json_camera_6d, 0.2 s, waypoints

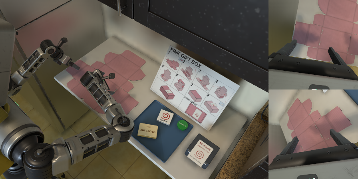R -145 -33 1191, 28 5 96, 46 87 -18, 110. L -374 -157 1313, 30 28 91, 74 53 -41, 110. Base. Camera 1904, 0 -60 -80
{"right": {"position": [-0.145, -0.033, 1.191], "rotation": [0.845, -0.489, -0.217, 0.458, 0.871, -0.181], "gripper": 0.110}, "left": {"position": [-0.374, -0.157, 1.313], "rotation": [0.599, -0.799, 0.044, 0.742, 0.534, -0.405], "gripper": 0.110}, "base": [0.000, 0.000, 0.000]}

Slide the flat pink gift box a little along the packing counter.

{"right": {"position": [-0.140, -0.013, 1.189], "rotation": [0.906, -0.359, -0.223, 0.306, 0.921, -0.240], "gripper": 0.110}, "left": {"position": [-0.374, -0.157, 1.313], "rotation": [0.599, -0.799, 0.044, 0.742, 0.534, -0.405], "gripper": 0.110}, "base": [0.000, 0.000, 0.000]}
